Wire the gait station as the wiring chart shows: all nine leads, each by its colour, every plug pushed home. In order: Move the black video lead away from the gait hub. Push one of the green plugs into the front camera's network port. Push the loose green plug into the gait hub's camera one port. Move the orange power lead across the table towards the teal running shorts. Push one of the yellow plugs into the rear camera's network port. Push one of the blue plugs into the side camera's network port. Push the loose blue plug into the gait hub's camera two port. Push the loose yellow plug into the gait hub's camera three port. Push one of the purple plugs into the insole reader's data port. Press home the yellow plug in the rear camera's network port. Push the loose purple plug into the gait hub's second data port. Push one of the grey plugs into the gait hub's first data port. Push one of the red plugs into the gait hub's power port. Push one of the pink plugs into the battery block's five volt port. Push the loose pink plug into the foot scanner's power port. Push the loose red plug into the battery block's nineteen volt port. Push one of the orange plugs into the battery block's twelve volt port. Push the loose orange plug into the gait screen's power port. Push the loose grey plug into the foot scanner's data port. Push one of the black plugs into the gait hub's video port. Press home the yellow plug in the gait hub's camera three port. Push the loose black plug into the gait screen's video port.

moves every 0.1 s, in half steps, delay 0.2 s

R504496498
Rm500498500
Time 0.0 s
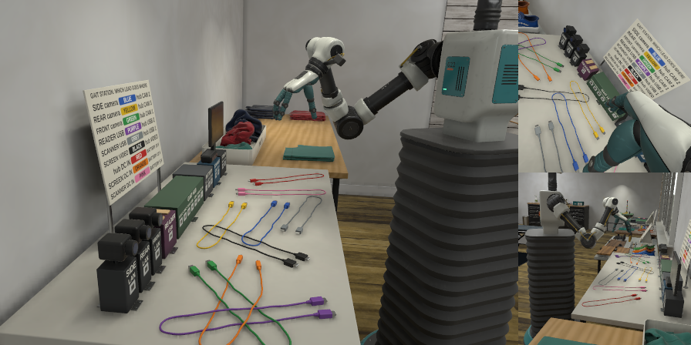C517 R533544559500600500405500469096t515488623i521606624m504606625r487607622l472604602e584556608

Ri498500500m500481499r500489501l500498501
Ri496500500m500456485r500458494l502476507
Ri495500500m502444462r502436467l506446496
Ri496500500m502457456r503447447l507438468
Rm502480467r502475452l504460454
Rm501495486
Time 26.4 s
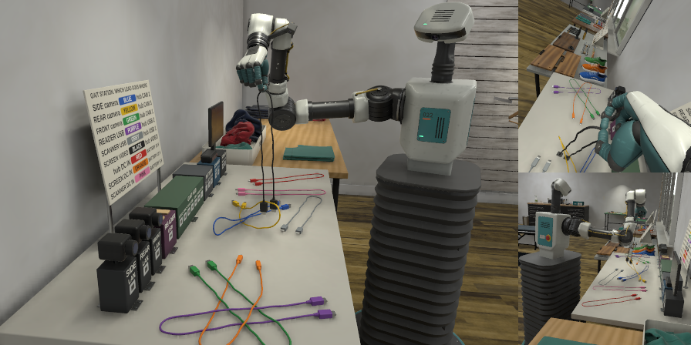C517 R505526535517598487460495408000t519536607i522549607m506545563r490543556l478542551e525547602

hold
hold
hold
hold
hold
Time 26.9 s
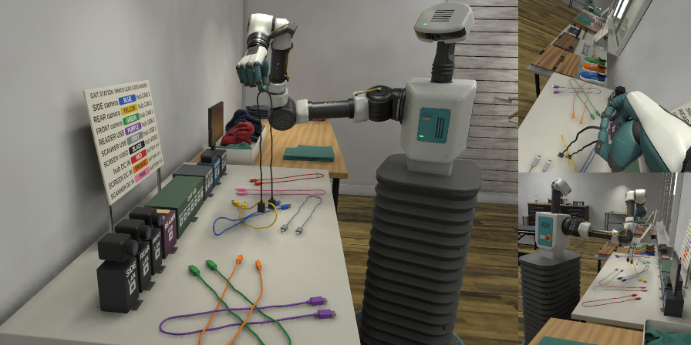C517 R505526535517598487460495408000t519536607i522549607m506545563r490543556l478542551e525547602

hold
hold
hold
hold
hold
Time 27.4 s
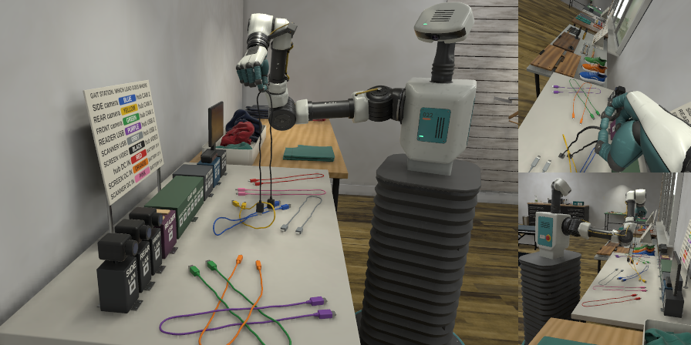C517 R505526535517598487460495408000t519536607i522549607m506545563r490543556l478542551e525547602

hold
hold
hold
hold
hold
R496506486501498498500
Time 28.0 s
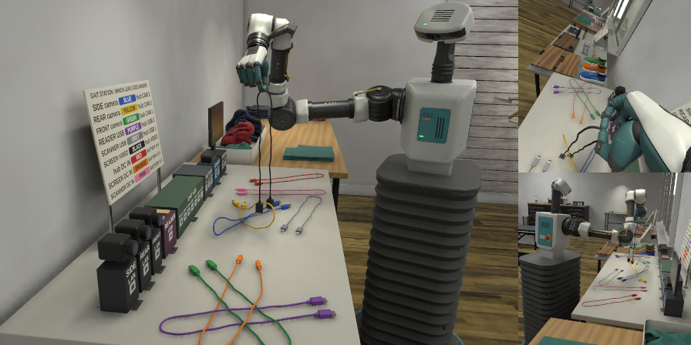C517 R505526535517598487460495408000t519536607i522549607m506545563r490543556l478542551e525547602

R486520471
R481532461502496497500
R481536461502496497500
R487538467500496496500
R498536476499496497500
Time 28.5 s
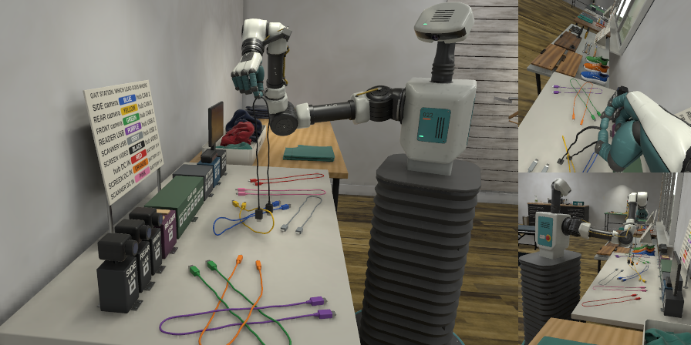C517 R502531529520597488462496407000t519536607i522549607m506545563r490543556l478542551e526551595

R514534487501496498500
R528530495502496497500
R538528501500496496500
R545526505500496496500
R551524508500496496500
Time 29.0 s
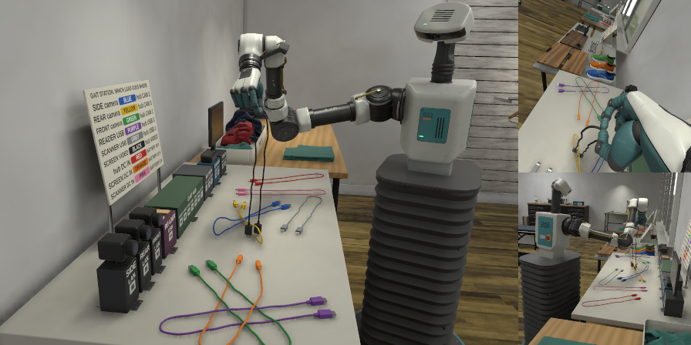C517 R505542525524597490466499406000t519536607i522549607m506545563r490543556l478542551e527556599

R551522508500496496500
R546518508500496496500
R538512506500496496500
R526506503500496496500
R514500499500496496500
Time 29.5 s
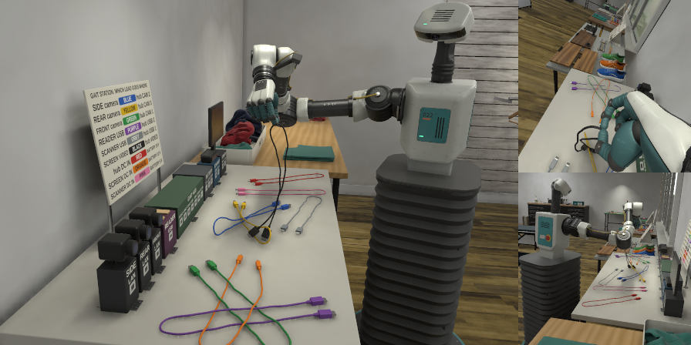C517 R516548527528596492470501405000t519536607i522549607m506545563r490543556l478542551e529544620

hold
hold
hold
hold
R504472498498498499500
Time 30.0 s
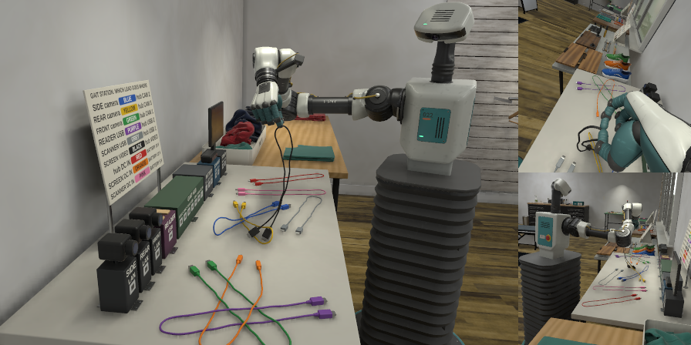C517 R518549527530595493472502404000t519536607i522549607m506545563r490543556l478542551e529543621

R503450495
R505444491491498500500
R508450493484500500500
R514444499482498499500
R524438502486494497500
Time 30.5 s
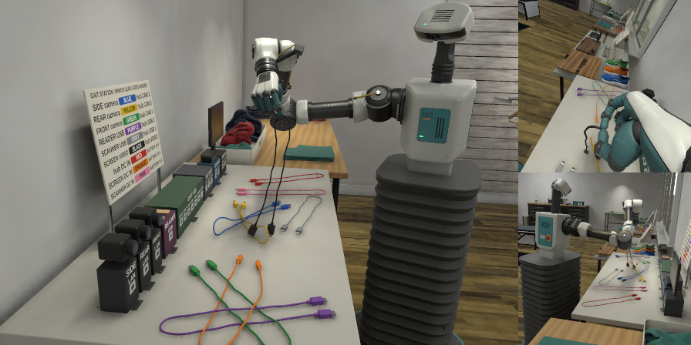C517 R518541526530595489472497404000t519536607i522549607m506545563r490543556l478542551e527550612

R539446499493490496500t500507496
R555462501499488495500
R564478504503488495500
R569490512506488497500
R571498513508486498500
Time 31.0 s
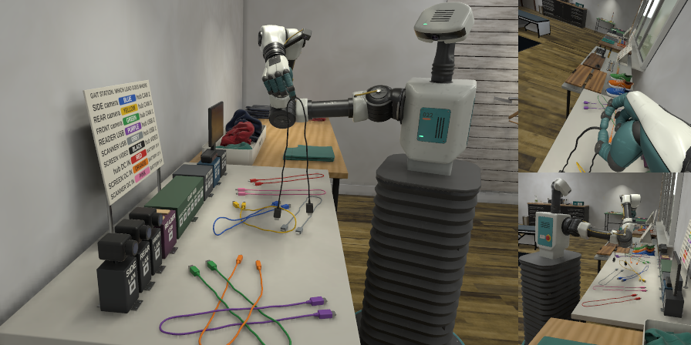C517 R528529526535592484479490403000t519536607i522549607m506545563r490543556l478542551e526547610

R568502514508486498500
R563504511509488496500
R558504512508490498500
R546504508505494499500
R533502507
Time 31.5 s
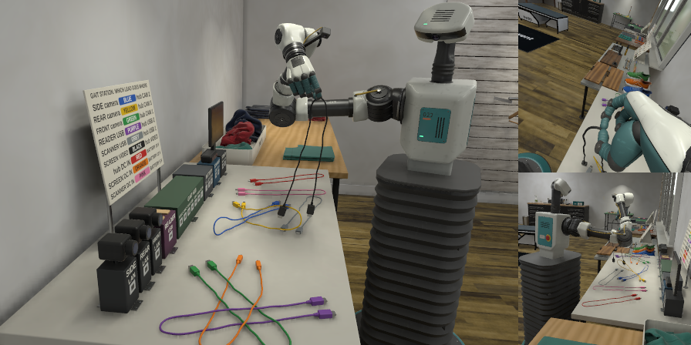C517 R546530530538592495491499400000t519536607i522549607m506545563r490543556l478542551e526546611

R519500504
R509496500500498500500
hold
hold
hold
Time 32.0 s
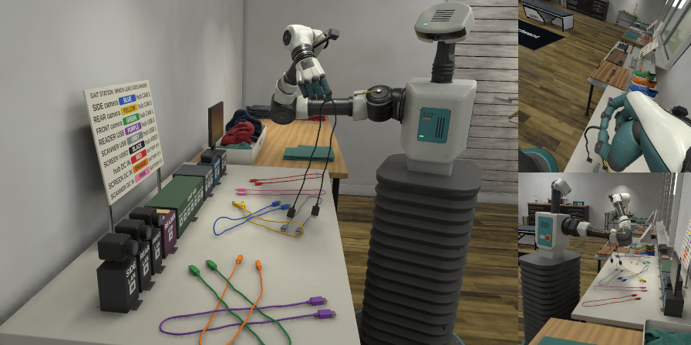C517 R550531532538592497493500400000t519536607i522549607m506545563r490543556l478542551e527544613

hold
hold
hold
hold
hold
